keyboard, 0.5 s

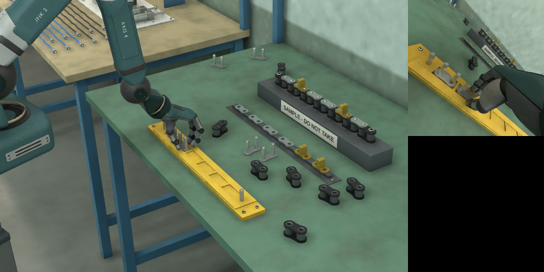R -95 919 1559, 7 100 0, 89 -6 45, 21, tips 15 29 124, 22 64 125, 4 65 126. Base. Camera 950, -2 50 87, 100 5 0

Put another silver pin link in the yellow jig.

> r12 z6 thumb 0 1 0 middle 0 -1 0
